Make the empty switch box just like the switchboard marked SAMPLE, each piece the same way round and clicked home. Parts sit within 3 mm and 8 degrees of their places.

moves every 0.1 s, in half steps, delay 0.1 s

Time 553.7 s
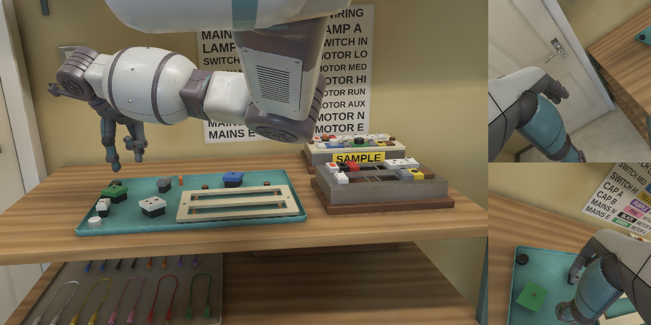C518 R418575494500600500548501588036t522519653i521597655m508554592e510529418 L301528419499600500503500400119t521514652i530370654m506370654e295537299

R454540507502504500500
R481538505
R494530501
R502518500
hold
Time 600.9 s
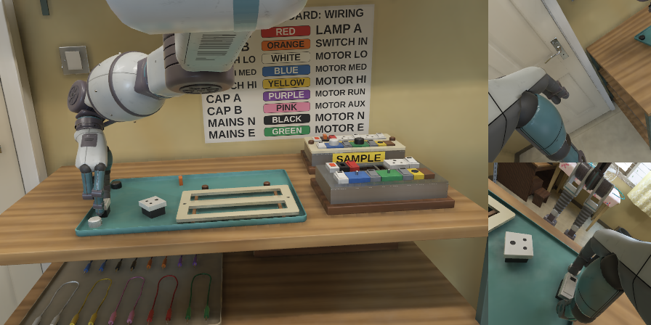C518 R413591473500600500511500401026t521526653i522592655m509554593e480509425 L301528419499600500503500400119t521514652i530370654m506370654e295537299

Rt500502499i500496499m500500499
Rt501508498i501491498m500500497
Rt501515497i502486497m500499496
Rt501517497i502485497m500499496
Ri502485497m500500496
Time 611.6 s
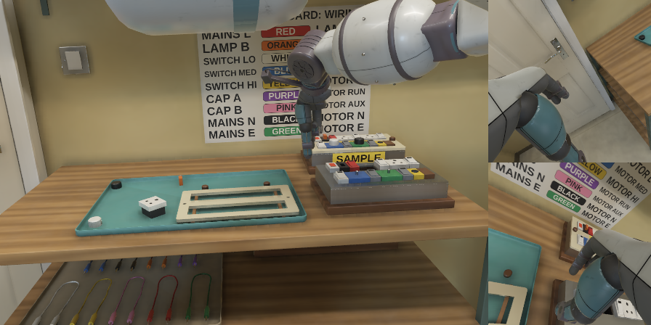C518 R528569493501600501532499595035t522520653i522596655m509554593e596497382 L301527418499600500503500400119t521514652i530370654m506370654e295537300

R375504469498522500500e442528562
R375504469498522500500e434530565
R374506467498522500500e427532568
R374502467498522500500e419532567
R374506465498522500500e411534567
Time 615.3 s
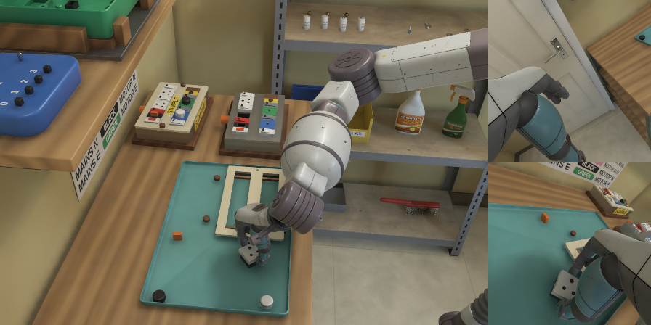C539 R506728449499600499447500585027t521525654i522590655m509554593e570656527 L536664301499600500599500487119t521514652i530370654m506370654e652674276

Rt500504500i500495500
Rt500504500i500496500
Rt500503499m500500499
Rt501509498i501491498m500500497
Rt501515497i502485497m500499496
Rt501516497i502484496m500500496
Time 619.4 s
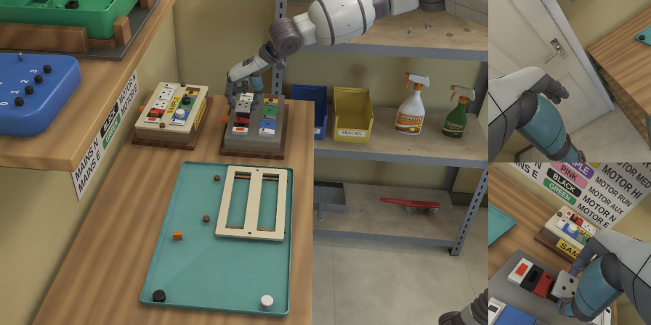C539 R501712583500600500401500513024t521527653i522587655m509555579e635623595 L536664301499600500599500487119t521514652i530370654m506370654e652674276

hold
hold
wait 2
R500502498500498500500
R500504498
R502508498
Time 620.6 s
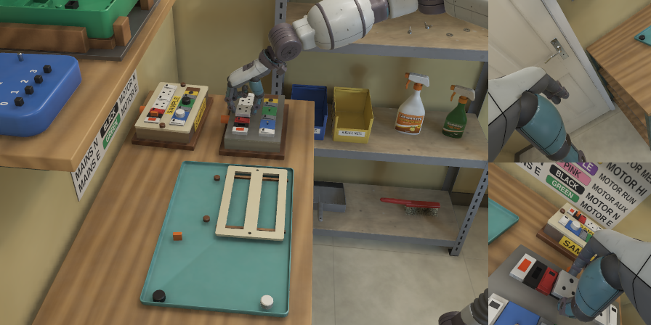C539 R501715583500600500401500512024t521527653i522587655m509555579e635625595 L536664301499600500599500487119t521514652i530370654m506370654e652674276

R500512500
R500512500
R500510500
R500510500
R500514500
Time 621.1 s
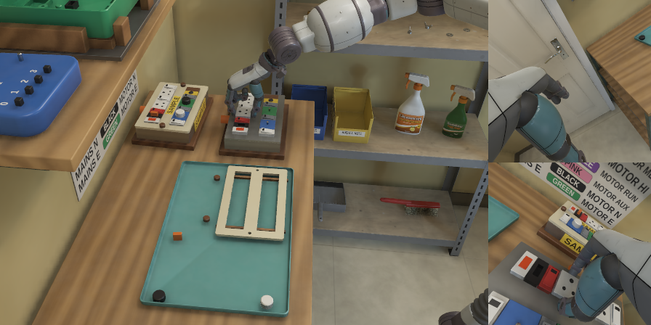C539 R501717583499600500401499512024t521526653i522587655m509555579e634625594 L536664301499600500599501487119t521514652i530370654m506370654e652674276

R500516500
R500502500
hold
hold
hold
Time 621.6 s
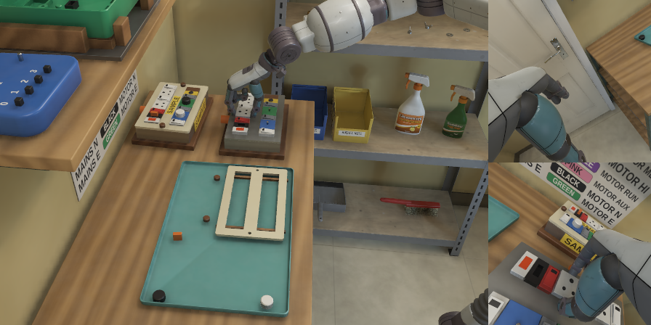C539 R501717583500600500401500512024t521526653i522587654m509555579e634625595 L536665301500600500599500487119t521514652i530370654m506370654e652674276

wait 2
R500500500t501511498i501490498
R500498500t500503500i500498500
Rt500499500i500501500
R500494500
R500488500t500499500
R500478500t500499500i500501500
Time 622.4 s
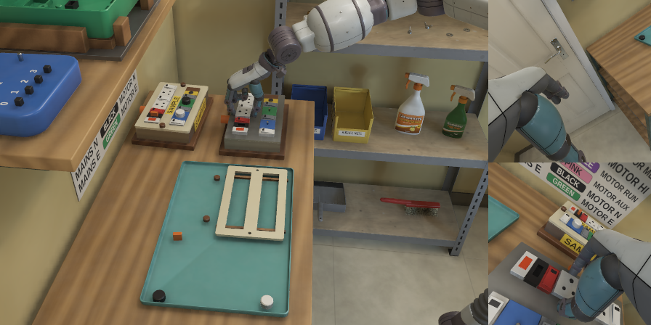C539 R501716583499600500401499512027t521524654i522589655m509555579e635625595 L536664301499600500599500487119t521514652i530370654m506370654e652674276

R496472500t500497500i499503500
R488468502t500493500i499508500m500499505
R464478504t500495500i499506500m500498509
R444490504i500504500m500498509
R448502502m500500508
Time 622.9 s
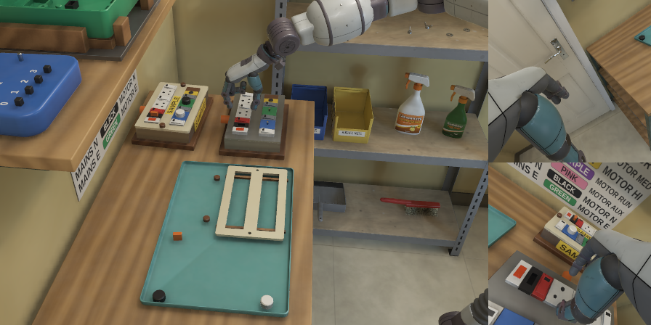C539 R495710583499600500401499512035t521519654i521596655m509553587e630625593 L536664301499600499599501487119t521514652i530370654m506370654e652674276

R468508502
R488512504500500500500m499501503
R498518502t500501500
R502522502m500500501e494502496
R500528500
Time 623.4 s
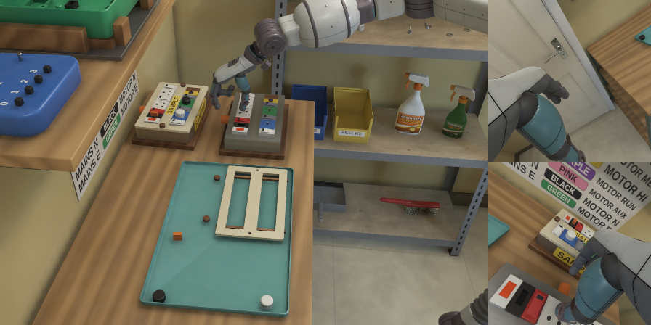C539 R491713584500600499401500512036t521519654i522597655m508554592e625627591 L536664301499600500599500487119t521514652i530370654m506370654e652674276

R498522498
R500526498
R500526500t501501500
R500522502
R500504502t503501500
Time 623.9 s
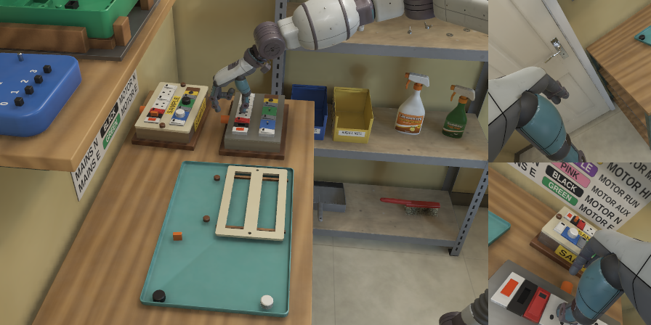C539 R490715583501600499401501512036t519519653i522597655m509554592e624627590 L536665300499600500599500487119t521514652i530370654m506370654e653674276

R500484502t504501500
R498480502
Rt501500500
Rt499500500
hold
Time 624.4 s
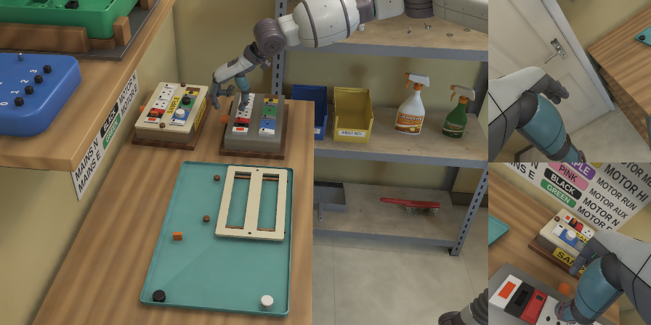C539 R490712584500600500401500512035t522520653i522597655m509554592e626626591 L536664301499600500599501487119t521514652i530370654m506370654e652674276

R500500500
R500496502
R500490502
R500482500
R502480498
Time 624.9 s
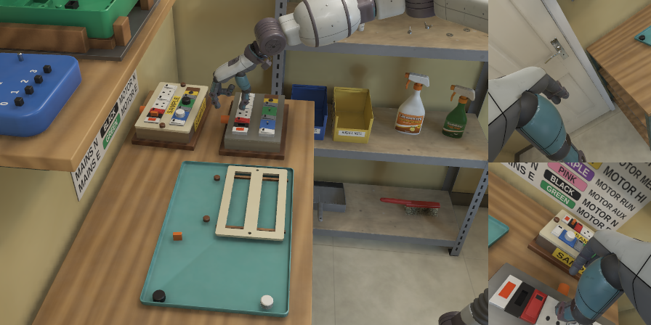C539 R490710584500600500401500512035t522520653i522597655m509554592e626625592 L536664301499600500599501487119t521514652i530370654m506370654e652674276

R500486500
R500496500
hold
hold
hold
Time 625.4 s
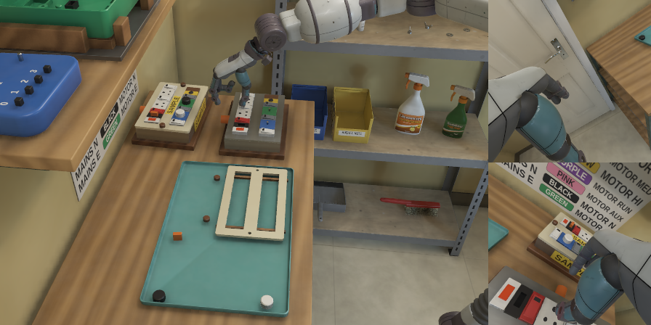C539 R490708584500600500401500512035t522520653i522597655m509554592e627625592 L536664301499600500599500487119t521514652i530370654m506370654e652674276

Rt500496501i500505501
Rt499486502i499516501
Rt500475500i500522500
Rt500474498i500522498
Rt501481497i501517497
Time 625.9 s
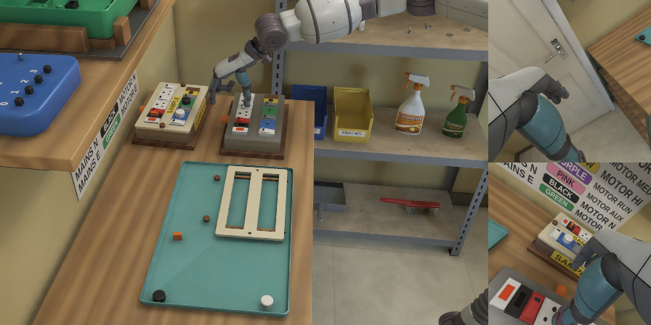C539 R490708584500600500401500512075t521493653i521622654m509554592e627625592 L536664301499600500599500487119t521514652i530370654m506370654e652674276

Rt500490498
hold
hold
R504500478t500505501i500495501
R508502454t500509502i500490502
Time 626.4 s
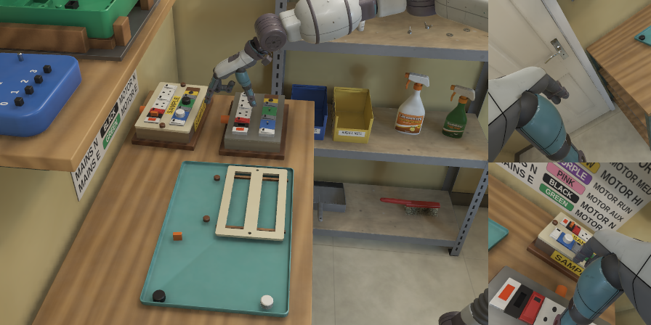C539 R491708581500600499401500512080t522489653i522625654m509554592e627625592 L536664301499600500599500487119t521514652i530370654m506370654e652674276

R514502428t500512501i500488501e502496502
R518502412500500502500t500511500i500488500e504496504
R522502396t500511500i500489500e502500502
R523502386500498502500t500510500i500490500e496506498
R521500380t500510499i500490495e490508494
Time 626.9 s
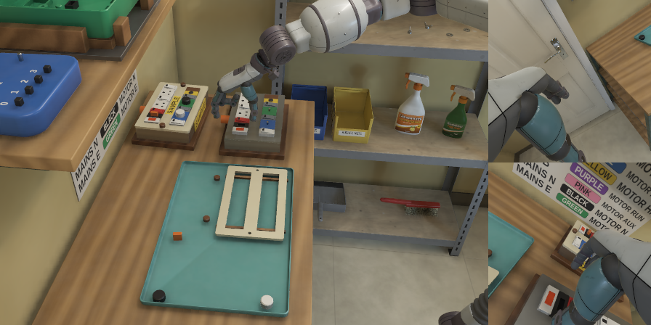C539 R495709559498600500401498512055t522505653i522608655m509554592e627625592 L536664301499600500599500487119t521514652i530370654m506370654e652674276

R523506378t500510495i500490489e482512490
R523508378500500500500t501510488i502490485e476516488
R523506380t502511483i502491486e472516486
R523508380500500502500t502507486i502495492e468520482
R523510380t501505491i501497496e462522478
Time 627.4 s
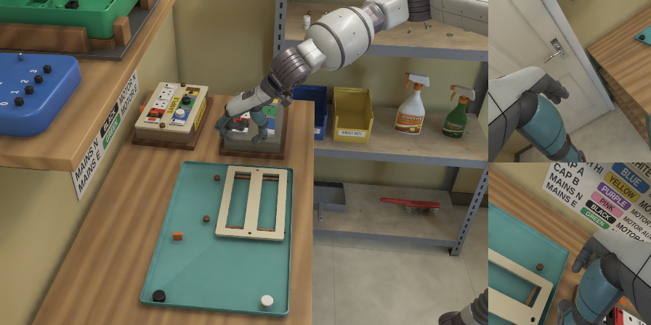C539 R501710528497600500401497512030t524523637i524591636m509554592e621629589 L536664301500600500599500487119t521514652i530370654m506370654e652674276

R523514380t500505496i500497499e458526472
R523524384500498500500i500497500e454530468
R520530398t500502500e456532468
R518544418t500501500e462536470
R512548446i500498499e474534476
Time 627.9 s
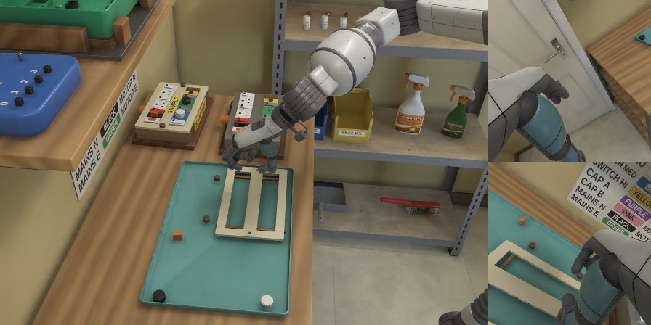C539 R506717501496600500401496511023t524527633i525588635m509554592e611637582 L536665300500600500599500487119t521514652i530370654m506370654e652674276

R504544474t500501500i500500499e486526482
R502542492i500501500e496520490
R502532498e498514494
R500516498
hold
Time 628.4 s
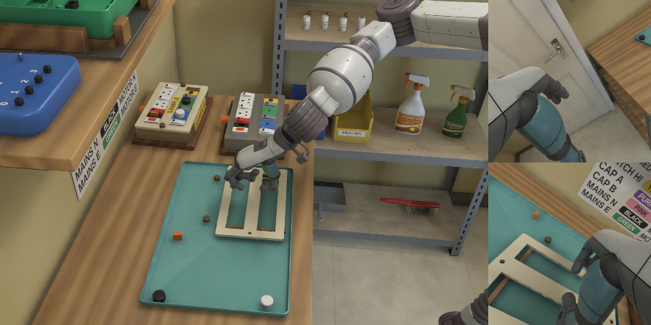C539 R506726498496600500401496511022t524528633i525588635m509554592e609641579 L536664301500600499599500487119t521514652i530370654m506370654e652674276

R500500500
hold
hold
hold
R500512500502500502500
R500526500
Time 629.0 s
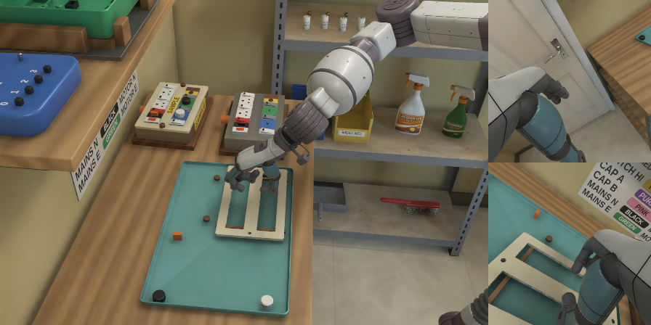C539 R506726498496600500401496511022t524528633i525588635m509554592e609642579 L536664301499600500599500487119t521514652i530370654m506370654e652674276

R500538500
R498536500
R500530500
R502518500
R500508500
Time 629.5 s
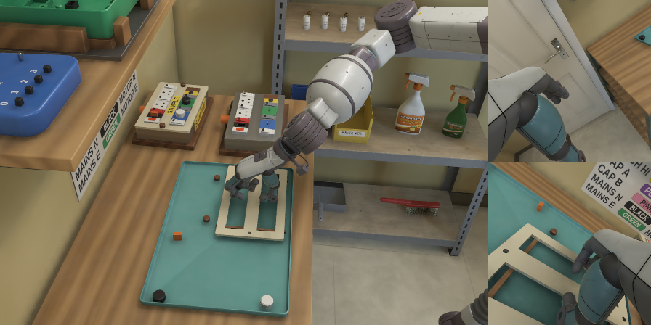C539 R506734498495600501401495511022t524528633i525589635m509554592e609646577 L536664301500600500599500487119t521514652i530370654m506370654e652674276

hold
hold
hold
Rt500503500i500497500
Rt500505500i500495500
Rt501500500
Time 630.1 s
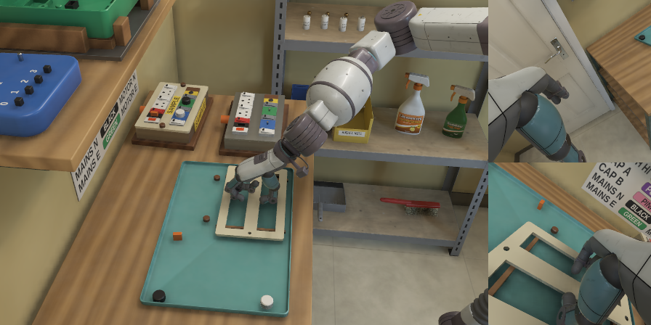C539 R506734498495600501401495511018t524531633i525585635m509554592e609646577 L536664301499600500599500487119t521514652i530370654m506370654e652674276

Rt500498500i500495500
Ri500495500
Ri501495500
Ri501495500
Rt500501500i500499500
